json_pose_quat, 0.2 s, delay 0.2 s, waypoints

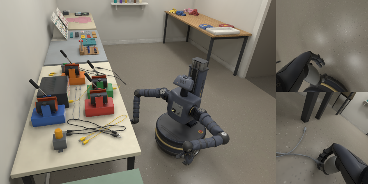R 290 -537 17, 8 -10 -99, -25 -97 8, 7, tips 15 33 125, 24 55 126, 6 56 126, -10 42 56, -22 42 51. L 440 371 378, -24 -63 -74, 13 -77 62, 28, tips 15 -26 124, 24 -69 125, 7 -68 125, -10 -40 66, -22 -39 59. Base. Camera 1494 999 1711, -56 -65 -52, -77 64 4
{"right": {"position": [0.290, -0.537, 0.017], "rotation": [0.046, 0.990, -0.124, 0.046], "gripper": 0.007, "thumb": [0.015, 0.033, 0.125], "index": [0.024, 0.055, 0.126], "middle": [0.006, 0.056, 0.126], "ring": [-0.010, 0.042, 0.056], "little": [-0.022, 0.042, 0.051]}, "left": {"position": [0.440, 0.371, 0.378], "rotation": [0.335, 0.932, 0.023, -0.136], "gripper": 0.028, "thumb": [0.015, -0.026, 0.124], "index": [0.024, -0.069, 0.125], "middle": [0.007, -0.068, 0.125], "ring": [-0.010, -0.040, 0.066], "little": [-0.022, -0.039, 0.059]}, "base": [0.000, 0.000, 0.000]}

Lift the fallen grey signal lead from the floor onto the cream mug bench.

{"right": {"position": [0.290, -0.536, 0.012], "rotation": [0.045, 0.990, -0.124, 0.045], "gripper": 0.008, "thumb": [0.015, 0.037, 0.124], "index": [0.023, 0.054, 0.125], "middle": [0.006, 0.055, 0.125], "ring": [-0.010, 0.041, 0.066], "little": [-0.021, 0.039, 0.060]}, "left": {"position": [0.441, 0.371, 0.379], "rotation": [0.331, 0.934, 0.028, -0.134], "thumb": [0.014, -0.025, 0.124], "middle": [0.007, -0.069, 0.125], "little": [-0.021, -0.039, 0.059]}}
